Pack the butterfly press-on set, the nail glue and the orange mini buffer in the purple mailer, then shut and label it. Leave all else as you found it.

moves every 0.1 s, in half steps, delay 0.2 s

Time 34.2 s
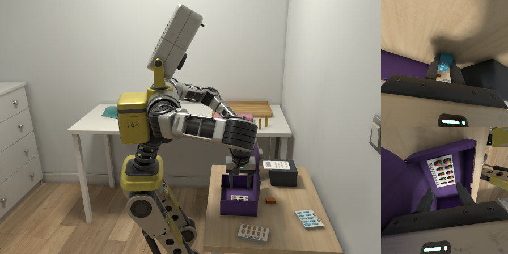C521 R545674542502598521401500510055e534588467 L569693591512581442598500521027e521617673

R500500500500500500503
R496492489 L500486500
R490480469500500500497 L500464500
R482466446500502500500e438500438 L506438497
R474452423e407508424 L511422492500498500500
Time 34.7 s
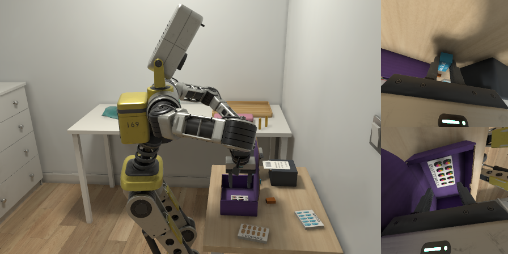C521 R544672539502598521401500510057e531587463 L569690591512581442598500521025e520615673

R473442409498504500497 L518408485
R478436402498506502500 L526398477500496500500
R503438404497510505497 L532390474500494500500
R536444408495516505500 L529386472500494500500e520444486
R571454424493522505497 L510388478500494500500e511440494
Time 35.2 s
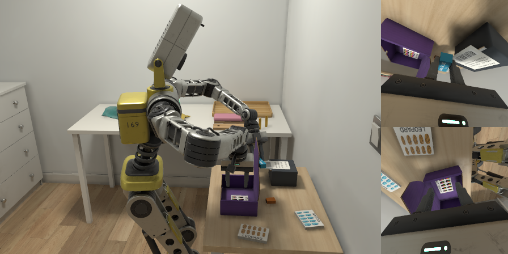C521 R540657516502598520401499515049e501590445 L574664586514581443597500524025e524604674

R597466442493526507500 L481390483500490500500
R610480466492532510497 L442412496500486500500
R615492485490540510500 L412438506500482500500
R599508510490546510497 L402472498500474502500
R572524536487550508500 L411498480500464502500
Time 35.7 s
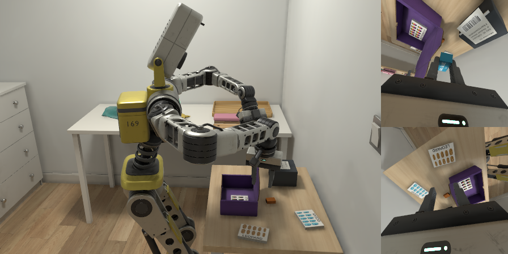C521 R565649503499599513409494541043e511585449 L565639584521581445594499535025e520589678

R548538552488550510500e581486562 L426518461500456502500
R529548568488550510500e578490569 L449532446500450500500
R515552581488552510500e572500572 L469544432498446500500
R506560590488554510500e572506582 L482552422498442500500
R505564595488556512500 L486558415498438500500
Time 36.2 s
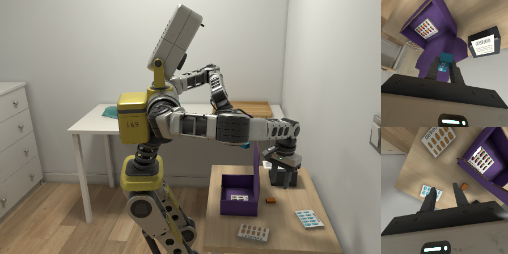C521 R576659517493600504438493578040e533582466 L548644573541581458573499569025e529590667

R503564595488556512500 L488558415498436500500
R502562591488554512500 L487558417498438500500
R502558577490546510500 L487554427500446500500
R503556560493534505500 L487550441500456498500
R501554538496522503500 L490546459500468498500
